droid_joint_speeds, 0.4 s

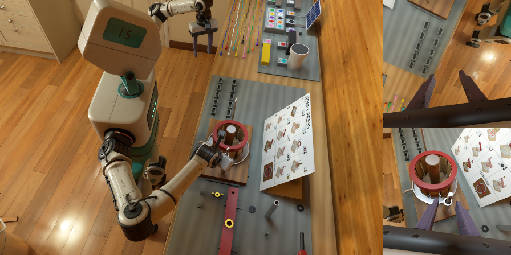R joints 128 56 -123 122 -74 45 3, 458 -128 208, 32 47 -82, 83 -56 0, 44. L joints 164 77 -131 110 -65 115 -32, 321 410 319, 0 0 -100, -90 -43 0, 62. Torso joints 399. Base. Camera 365 -685 1178, -5 58 -81, 100 9 0

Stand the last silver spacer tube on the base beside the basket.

[0.10, 0.22, 0.17, -0.24, 0.34, 0.40, -0.43, 0.66, 0.00, 0.00, 0.00, 0.00, 0.00, 0.00, 0.00, 0.51, 0.000, 0.000, 0.000, 0.000]
